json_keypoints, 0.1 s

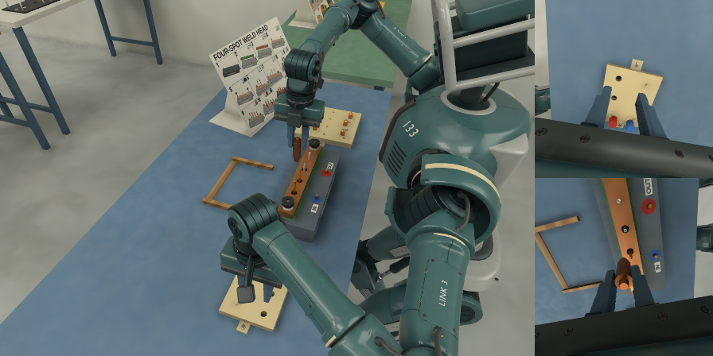R 367 19 192, -1 0 -100, -100 0 1, 22. L 329 402 121, 0 1 -100, 100 1 0, 35. Base. Camera 184 723 736, 26 -69 -68, -94 -35 -1
{"right": {"points": [368.1, 20.0, 312.5, 388.0, 19.5, 192.3, 346.4, 19.5, 192.7]}, "left": {"points": [329.7, 400.2, 241.1, 356.9, 401.8, 121.0, 301.7, 401.5, 121.2]}, "base": [0.0, 0.0, 0.000]}

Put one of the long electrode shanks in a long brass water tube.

{"right": {"points": [358.3, 63.2, 318.3, 367.7, 63.2, 198.2, 347.7, 63.2, 198.3]}, "left": {"points": [329.6, 400.4, 241.1, 356.9, 401.9, 121.1, 301.6, 401.5, 121.2]}}
